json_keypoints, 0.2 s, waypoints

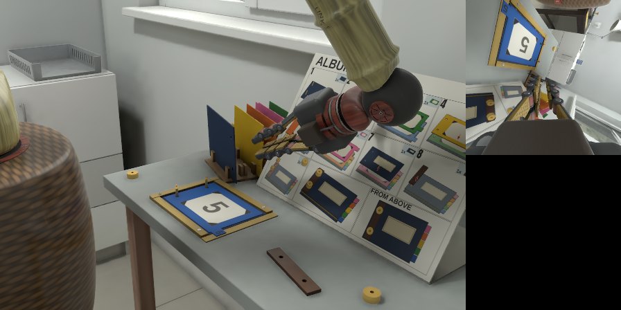R 492 -176 132, -5 87 -48, -35 44 83, 13. Base. Camera -108 -814 452, 59 72 -37, 77 -63 0
{"arm": {"points": [497.9, -280.5, 190.1, 497.4, -182.8, 118.5, 485.9, -168.3, 145.9]}, "base": [0.0, 0.0, 0.000]}

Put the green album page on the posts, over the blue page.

{"arm": {"points": [515.1, -251.4, 217.6, 509.4, -162.0, 136.1, 494.3, -146.4, 160.9]}, "base": [-0.1, 0.0, 0.000]}
